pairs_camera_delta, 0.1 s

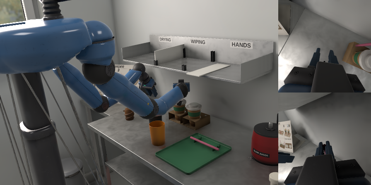R 261 -47 1712, 16 -18 97, 98 -4 -17, 11. L 89 9 1792, 40 66 63, 78 12 -62, 31. Base. Camera 724, -10 -94 -31

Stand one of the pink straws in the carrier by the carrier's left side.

R: position x=+2 y=+19 z=+7 grip=-4 | L: position x=+0 y=+0 z=+0 | base forward=+0 left=+0 turn_left=+0.0
